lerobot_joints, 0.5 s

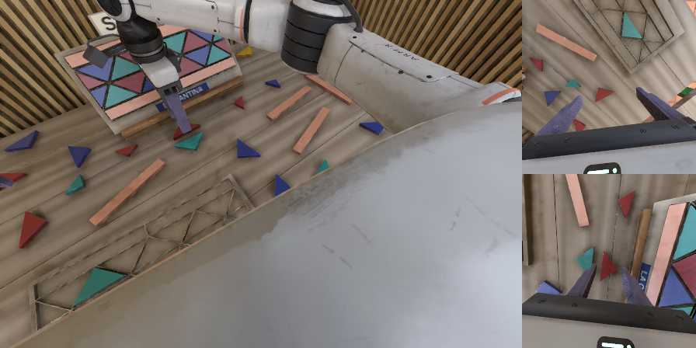R joints 86 8 -81 56 82 -95 -48, 577 -59 889, 0 0 -100, 100 10 0, 58. L joints 113 58 -104 105 -77 93 -73, 439 291 969, 0 0 -100, -87 49 0, 128. Torso joints 317. Base. Camera 128 -35 1270, 44 -27 -86, -52 -86 0
{"right_j1.pos": 86.4, "right_j2.pos": 7.9, "right_j3.pos": -81.0, "right_j4.pos": 55.6, "right_j5.pos": 82.4, "right_j6.pos": -95.2, "right_j7.pos": -48.4, "right_grip.pos": 46, "left_j1.pos": 113.3, "left_j2.pos": 57.8, "left_j3.pos": -103.6, "left_j4.pos": 105.2, "left_j5.pos": -76.6, "left_j6.pos": 93.0, "left_j7.pos": -72.8, "left_grip.pos": 100, "t1.pos": 316.6, "forward.pos": 0.0, "left.pos": 0.0, "turn_left.pos": 0.0}

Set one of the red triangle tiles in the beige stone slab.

{"right_j1.pos": 86.3, "right_j2.pos": 8.1, "right_j3.pos": -82.7, "right_j4.pos": 55.2, "right_j5.pos": 83.2, "right_j6.pos": -93.5, "right_j7.pos": -49.1, "right_grip.pos": 46, "left_j1.pos": 113.3, "left_j2.pos": 57.7, "left_j3.pos": -103.6, "left_j4.pos": 105.1, "left_j5.pos": -76.5, "left_j6.pos": 93.1, "left_j7.pos": -72.8, "left_grip.pos": 100, "t1.pos": 316.2, "forward.pos": -0.2, "left.pos": 0.0, "turn_left.pos": 0.0}
